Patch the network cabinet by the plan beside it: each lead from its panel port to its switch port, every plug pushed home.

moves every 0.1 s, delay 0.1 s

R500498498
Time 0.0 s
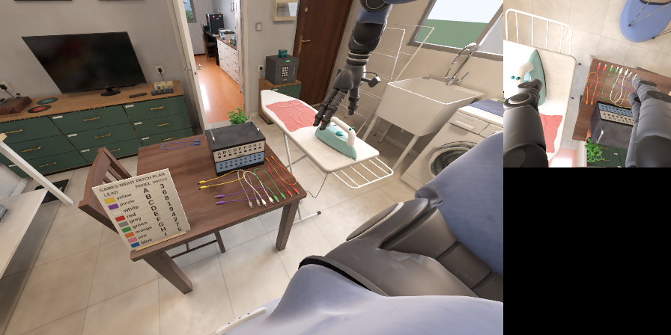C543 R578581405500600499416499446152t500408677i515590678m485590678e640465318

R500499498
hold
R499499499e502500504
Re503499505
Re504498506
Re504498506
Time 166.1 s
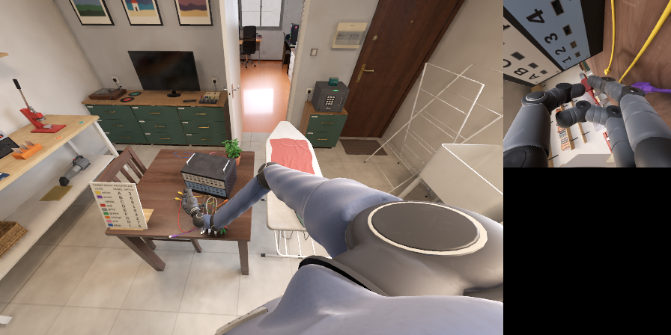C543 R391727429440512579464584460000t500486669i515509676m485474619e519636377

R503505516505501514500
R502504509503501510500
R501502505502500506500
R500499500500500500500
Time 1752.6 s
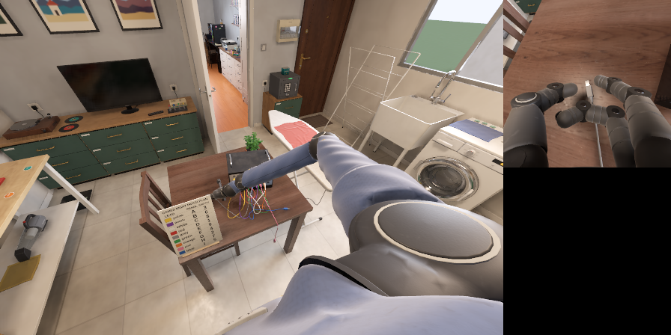C543 R436738432448574542581527552003t500472669i515521678m485475619e571606393

Ri500496500
Rt500502500
hold
hold
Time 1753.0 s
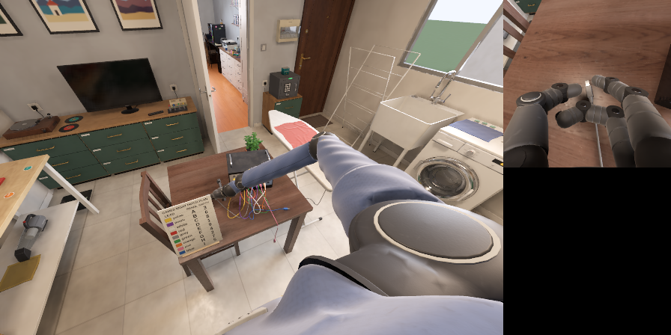C543 R436738432448574542581527552000t500480669i515517678m485475619e571606393

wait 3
R500501496503505499500
R500504493505511499500
R500507490506513499500
R500508491506513499500
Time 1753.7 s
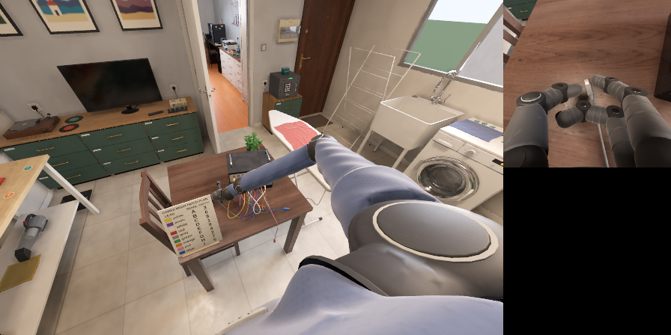C543 R437739431455573552587523544000t500480669i515517678m485475619e568611392

R500509494504508499500
R500510497
R500506500501501500500
R499502500
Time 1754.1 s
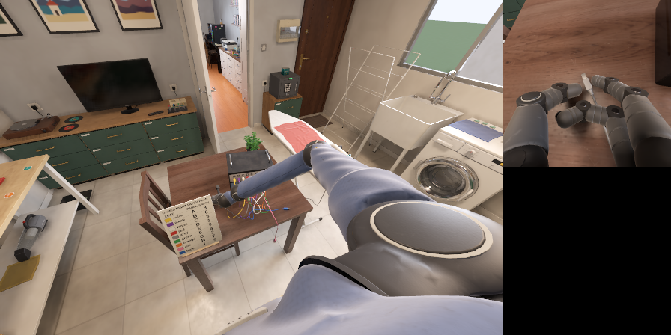C543 R437743430459571557590521538000t500480669i515517678m485475619e565615391

hold
hold
hold
R498500500
R496502500501501500500
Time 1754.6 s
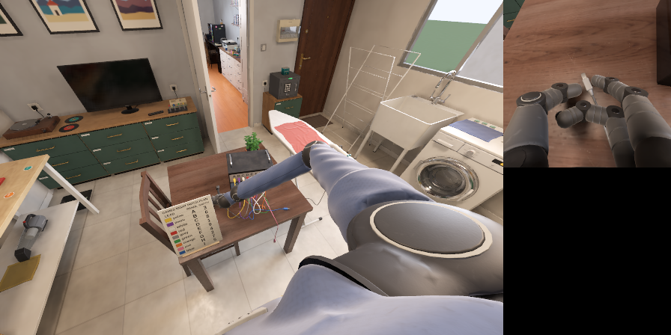C543 R436744430459571558590521538000t500480669i515517678m485475619e564615391

R497502500
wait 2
Ri500501500
Ri500502500
hold
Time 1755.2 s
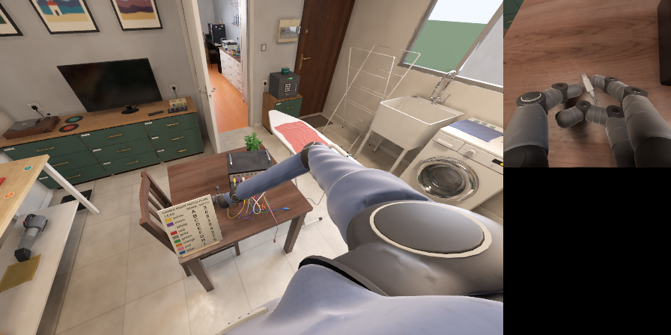C543 R436745431460570559591521537000t500480669i515517678m485475619e563616390

Ri500503500
Ri500503501
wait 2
R500500499i500501502
R500501499i500500502
R499501499i500500502
hold
Ri500502501
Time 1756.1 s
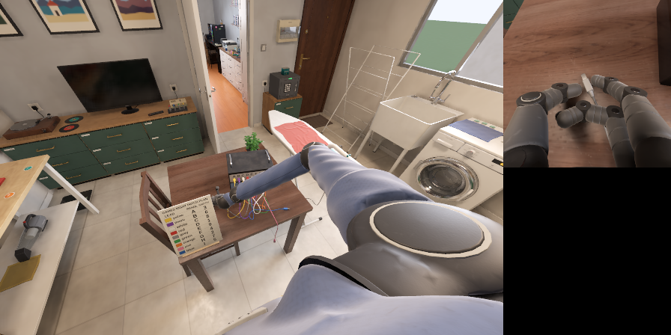C543 R436745431460570559591521537000t500480669i515515679m485475619e563616390

Ri500503501
R499501499t500508499i500499500
Ri500482492
hold
Rt500507498
Rt500510495
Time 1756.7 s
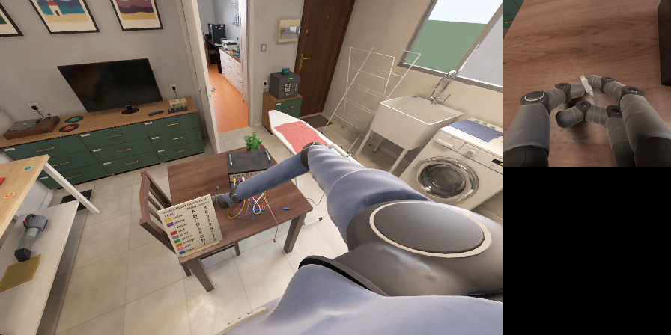C543 R436745431460570559591521537000t500485668i515509676m485475619e563616390

Rt500511494
Rt500512494
Rt500513494
Rt500514493
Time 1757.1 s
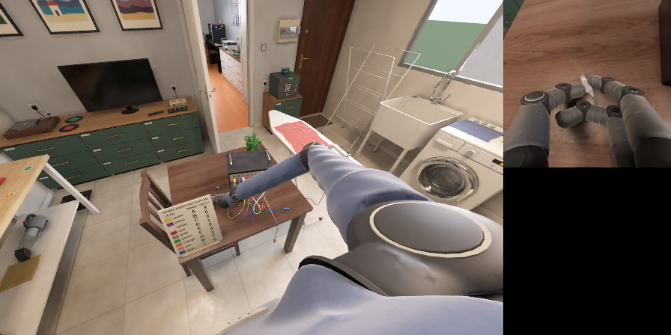C543 R435745431460570559590521537000t500486668i515510676m485475619e563616390

hold
Rt500514493
hold
Rt500513493
hold
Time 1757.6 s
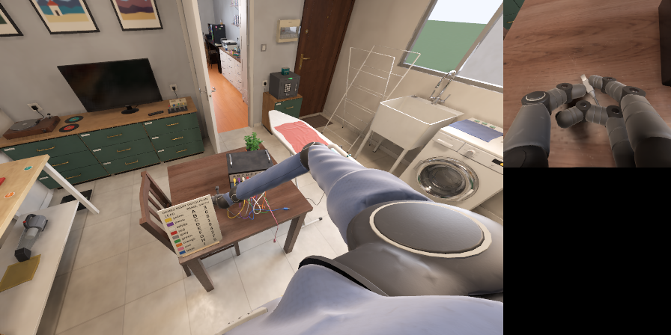C543 R435745431460570559590521537000t500487668i515511676m485475619e563616390

R501500499t500511494
R501499499
R501496499
R500493499
R499489499
R500488499
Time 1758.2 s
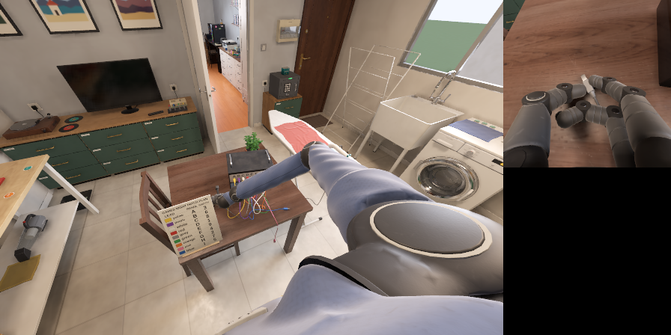C543 R436743431460570558590521537000t500487668i515511676m485475619e564615390

R500488499
R500489499
R500491499
R500494498
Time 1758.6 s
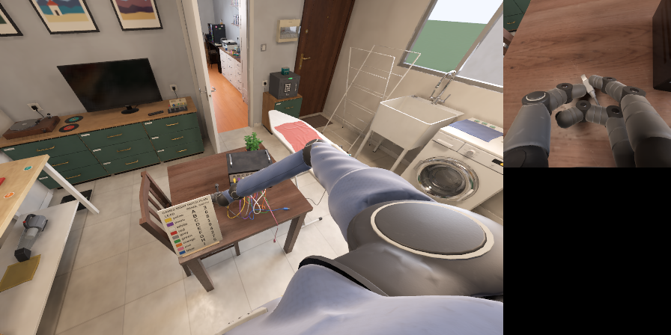C543 R436739431460570559591521537000t500487668i515511676m485475619e566613391

R499496498
R499497498
hold
R500498499
hold
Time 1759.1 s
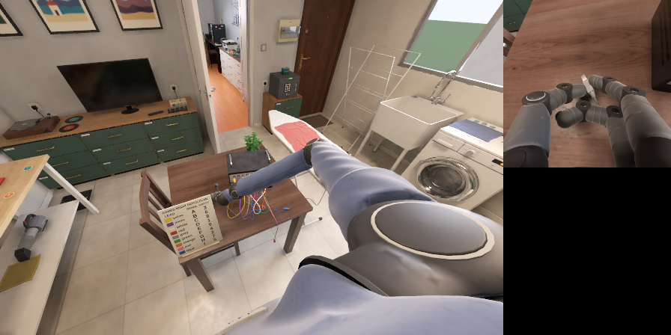C543 R436738431460570558591521537000t500487668i515511676m485475619e566613391

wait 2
R500494499
R500489499499500500500
R500480500498501500500
R500472502498502500500
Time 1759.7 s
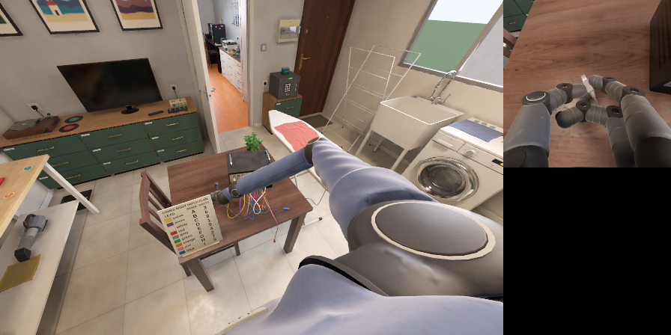C543 R436734431460571558591521536000t500487668i515511676m485475619e568611392

R501465502498503501500
R503461501498503501500
R506460498497504501500
R510461496497504501500
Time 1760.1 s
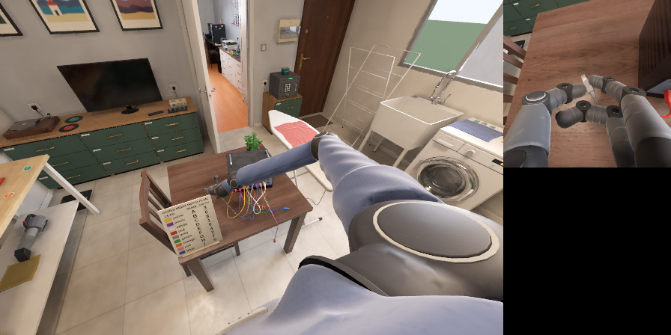C543 R437719431462573557592524531000t500487668i515511676m485475619e574605393

R515464491497505502500
R520466489497507502500
R522469486497508503500
R524472485497507503500
